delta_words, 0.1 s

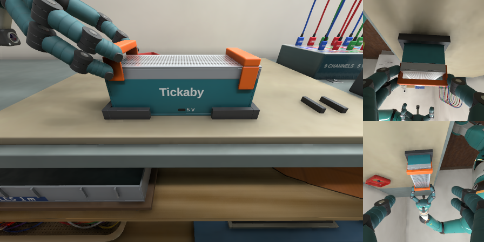R 153 -63 198, -78 63 0, 0 -1 -100, 96, tips 0 -57 145, 12 55 147, -12 56 147. L -81 30 209, 79 62 1, -1 0 100, 73, tips 0 44 145, 12 -46 147, -12 -46 146. Base. Head 0 33. Camera 117, 0 55 83, 100 0 0

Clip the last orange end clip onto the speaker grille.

R right 0 open 1t500499500i500500500m500500500 L down 12 tipaway 0 close 15t500456487i500537492m500538492 B500500500
